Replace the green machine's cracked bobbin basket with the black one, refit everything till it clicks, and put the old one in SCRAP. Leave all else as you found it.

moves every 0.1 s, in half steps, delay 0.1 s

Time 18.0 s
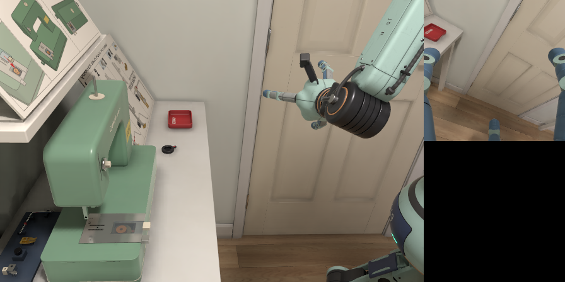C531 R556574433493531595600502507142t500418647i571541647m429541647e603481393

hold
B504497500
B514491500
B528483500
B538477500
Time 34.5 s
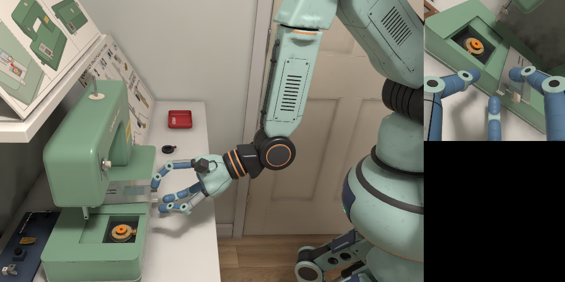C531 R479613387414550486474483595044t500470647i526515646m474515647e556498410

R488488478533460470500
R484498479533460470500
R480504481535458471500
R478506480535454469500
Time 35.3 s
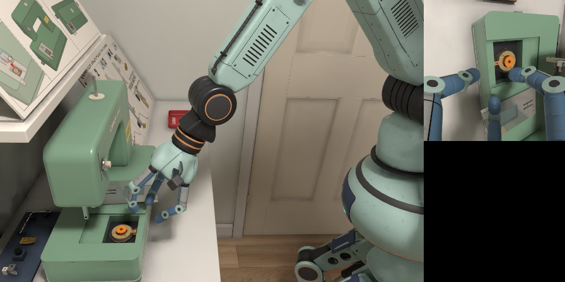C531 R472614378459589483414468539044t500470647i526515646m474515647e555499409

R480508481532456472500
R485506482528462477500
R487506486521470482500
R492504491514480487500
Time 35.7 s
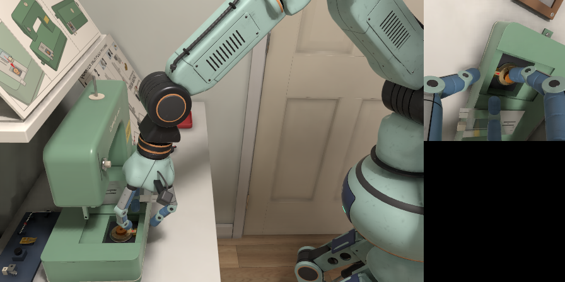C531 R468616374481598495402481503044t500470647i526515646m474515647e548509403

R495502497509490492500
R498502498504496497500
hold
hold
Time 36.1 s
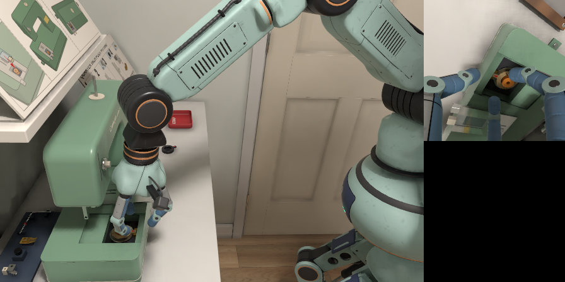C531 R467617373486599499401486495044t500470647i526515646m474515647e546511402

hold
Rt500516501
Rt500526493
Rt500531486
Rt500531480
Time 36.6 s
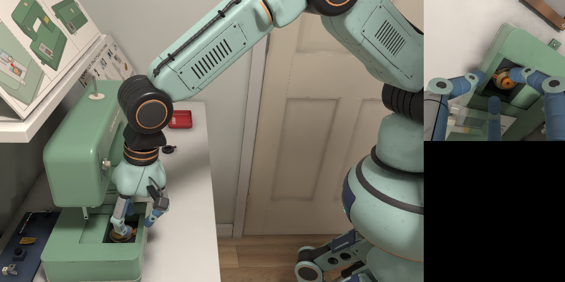C531 R467616373486599499401486495031t500489644i526515646m474515647e546511402

Rt500525482
hold
hold
hold
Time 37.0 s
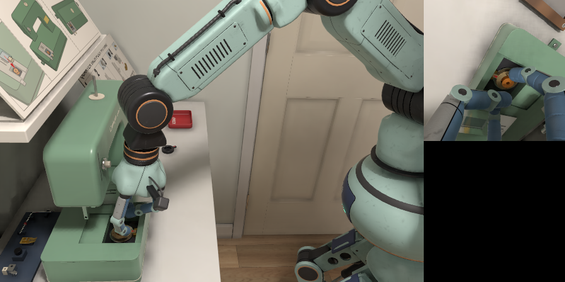C531 R467616373486599499401486495037t500519624i526515646m474515647e546511402

Rt500500498
Rt500501496
Rt500501496
Rt500500497
Rt500498501
R498502500t500498500
R496506501
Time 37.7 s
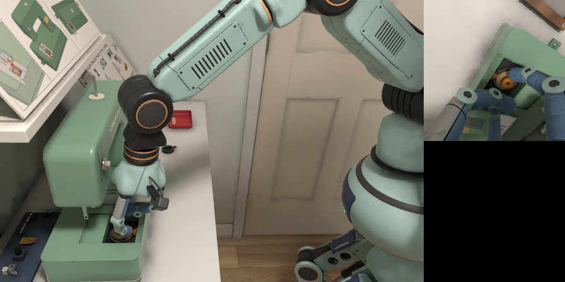C531 R467617373486599499401486495036t500519620i526515646m474515647e546511402

R492510501t500500499
R490514502t500501498
R490518502t500501498
R490518500t500501498
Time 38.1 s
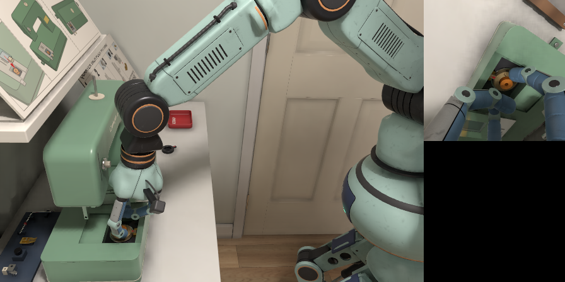C531 R465620374486599499401486495037t500519618i526515646m474515647e544514401

R492514499t500501498
R498512500
R500508500t500501500
R500504500t500500501
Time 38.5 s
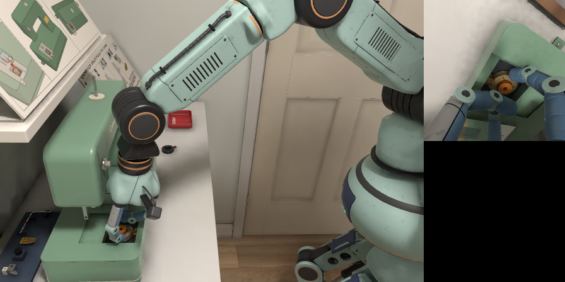C531 R464622374486599499401486495038t500520616i526515646m474515647e543516401

R500502500t500500502
Rt500499502
Rt500499503
Rt500499503
Rt500500503i496498501m504498500
Rt500500503
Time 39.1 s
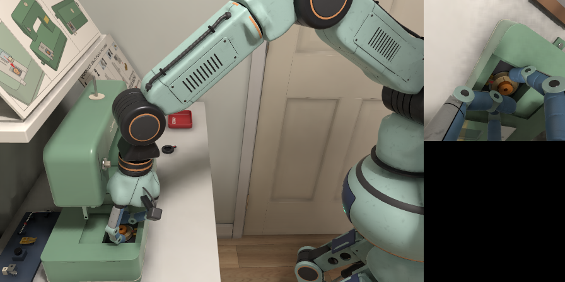C531 R464622374486599499401486495037t500519620i526515646m474515647e543516401

Ri496498500m504498500
Rt500500498i496498499m504498500
Rt500500499
Rt500500499m503498500
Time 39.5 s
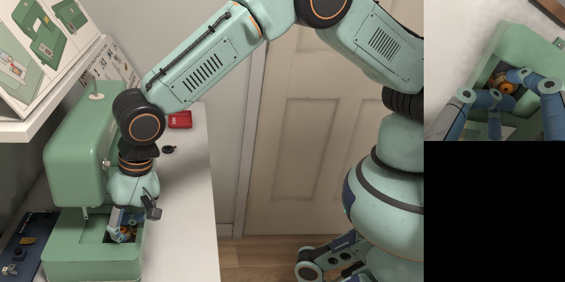C531 R464622374486599499401486495031t500520621i522512647m478513647e543516401

Rt500500499m505497499
Rt500500499m506496498
Rt500500501m506496498
Rt500499502m507496497
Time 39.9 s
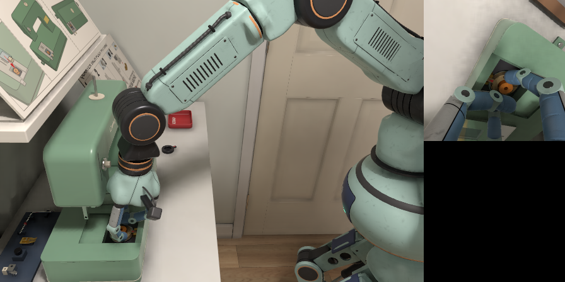C531 R464622374486599499401486495029t500520620i521512646m479511647e543516401

hold
Rt500500499m499501500
Ri499499500m496503501
Rm495503502
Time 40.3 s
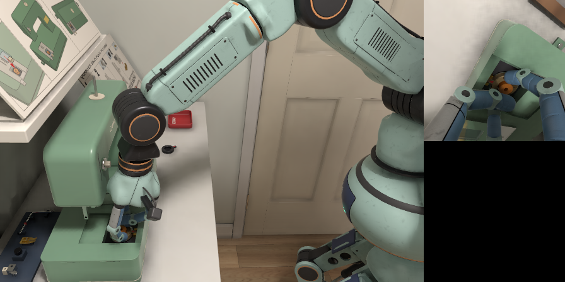C531 R464622374486599499401486495024t500519621i520512646m484509645e543516401

hold
Rt500500502i500500501
Rt500500503m497502502
R500498500m496503502
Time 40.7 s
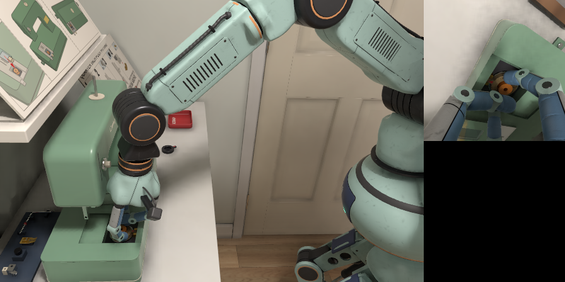C531 R464622374486599499401486495026t500519621i520511647m481511646e543516401

Rt500500498m496503502
R500498500t500500499m497502501
R500494500t500500498m501499499
R500490500t500500501
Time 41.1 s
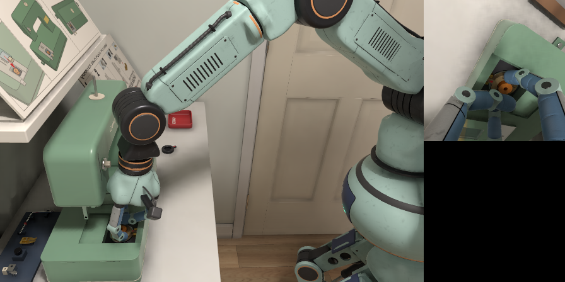C531 R464622374486599499401486495030t500519621i520511647m478513648e543515401

R500486500m502498499
R500482500t500499502
R500480500
R500482500t500500498
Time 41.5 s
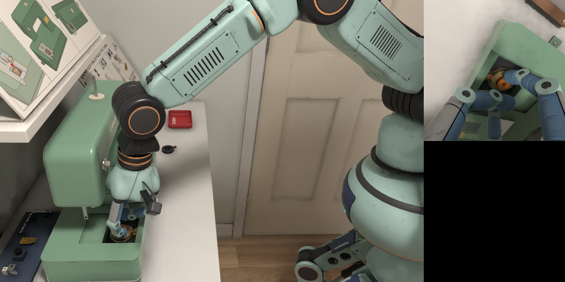C531 R464618374486599499401486495028t500519623i520511647m479511647e544514401

R498488500m501500500
R498492500
R500496500
Rt500500501
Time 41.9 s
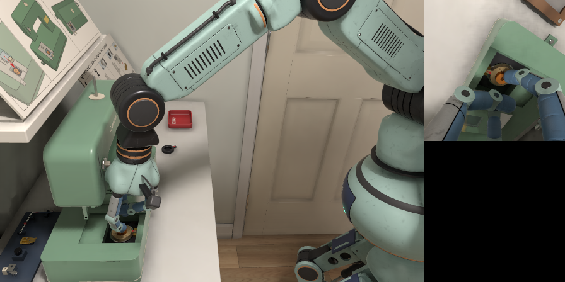C531 R464616374486599499401486495027t500519620i520511647m480511647e545513402

Rt500500503
Rt500500502
Rt500500498i503502499m496502499
Rt500500498
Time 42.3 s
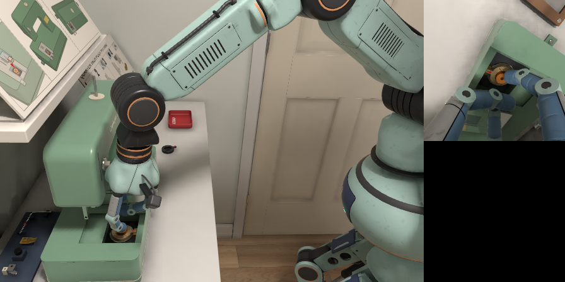C531 R464616374486599499401486495027t500519623i520511647m480511647e545513402

Ri503502500m496502500
Ri505503500m496503500
Rt500500501
Rt500500502
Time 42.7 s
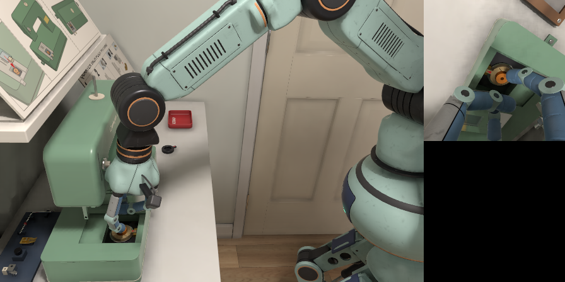C531 R464616374486599499401486495034t500519621i524514647m476514646e545513402

hold
Rt500500498
Rt500500498
hold
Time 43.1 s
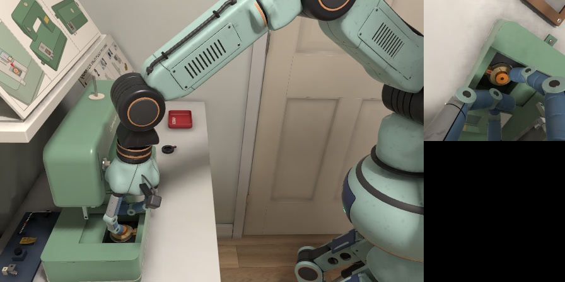C531 R464616374486599499401486495037t500519621i526515646m474515646e545513402

Rt500499499
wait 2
R500504500t500500498
R500510500
R500518502t500501498
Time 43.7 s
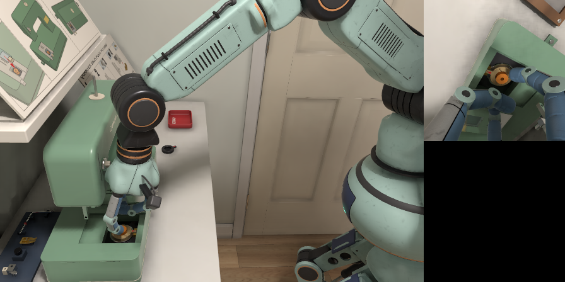C531 R464617374486599499401486495037t500519618i526515646m474515646e544513402

R500522502t500501497
R500522500t500501498
R500520500t500501499
R500514500500498498500t500500501
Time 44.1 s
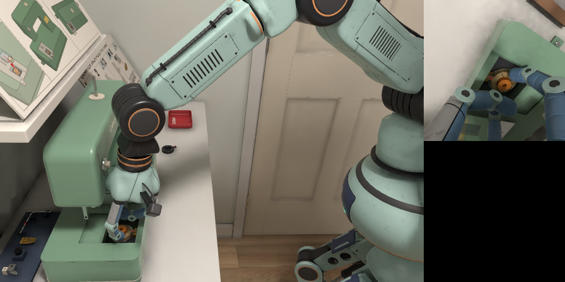C531 R464621374486599499401486495038t500520616i526515646m474515646e543516401

R500508500
R500502500500500500500t500500502
Rt500500502
Rt500500503
Rt500500503
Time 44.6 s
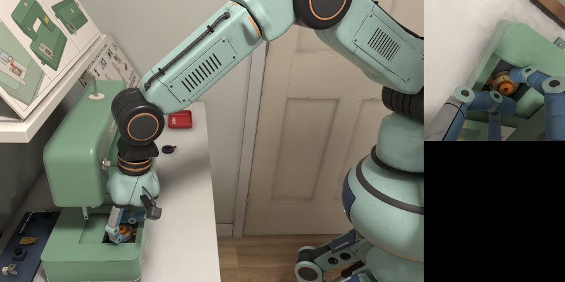C531 R464622374487599499401487495038t500520619i526515646m474515646e542516401

Rt500499504i496498501m503498501
Rt500499502
Rt500500499m503498501
Ri495497499m504497499
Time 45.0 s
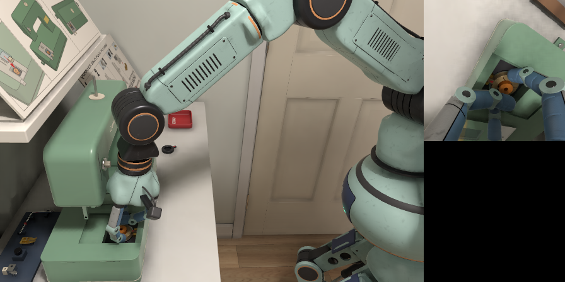C531 R464622374487599499401487495033t500519622i523514647m477514647e543516401

Rm504498499
Rt500500498
Rt500499499i496498499m504498500
Ri496498499m504498500
Rt500500499i496499499m504498500
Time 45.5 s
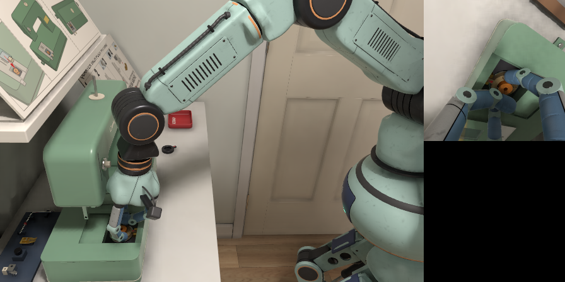C531 R464622374487599499401487495027t500519619i519511646m480512647e543516401

Rt500501498i499500500m502498500
Rt500501498i502501501m500499500
Rt500501498m498500500
Rt500500499m496501500
Rt500500501i502501500m495501500
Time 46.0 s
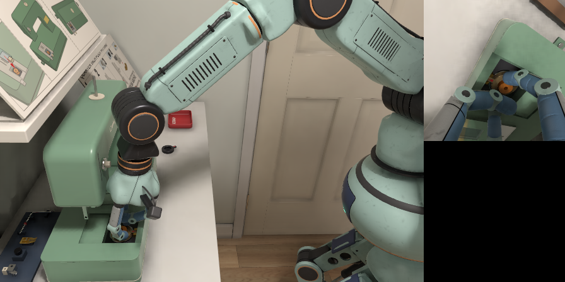C531 R464622374487599499401487495026t500520617i518511647m482510646e543516401

Ri503501500m495502500
Rt500500502i504501500m499501500
R500500500t500500502i505501501m502500500
R500498500t500499503
